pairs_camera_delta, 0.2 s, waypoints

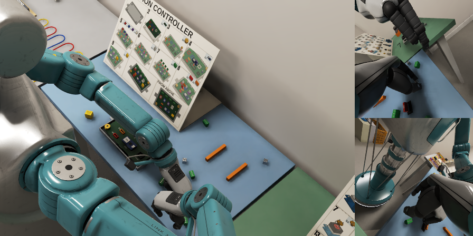R -25 260 1122, -4 61 79, -79 -51 35, 23, tips 15 20 124, 15 72 126, 6 44 74. L 2 233 1222, 1 64 77, -71 -53 45, 2, tips 15 -34 125, 16 -59 126, 6 -44 75. Base. Camera 1917, 1 -63 -78

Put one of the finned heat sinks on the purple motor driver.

R: position x=+0 y=+0 z=+0 grip=-5 thumb thumb_x=+0 thumb_y=+4 thumb_z=+0 index index_x=+0 index_y=-4 index_z=+0 middle middle_x=+0 middle_y=+1 middle_z=+0 | L: position x=+0 y=+0 z=+0 grip=-2 thumb thumb_x=+1 thumb_y=-12 thumb_z=-5 index index_x=+2 index_y=+12 index_z=-5 middle middle_x=+0 middle_y=+0 middle_z=-3
